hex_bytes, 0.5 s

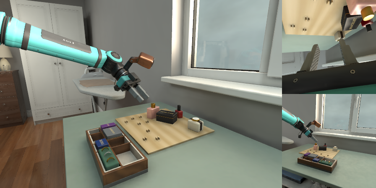R 6 168 645, 64 68 -35, 47 0 88, 44. Camera 297, -1 23 97, 100 3 0

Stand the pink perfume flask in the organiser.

89DB5B8F16967F46AA99F
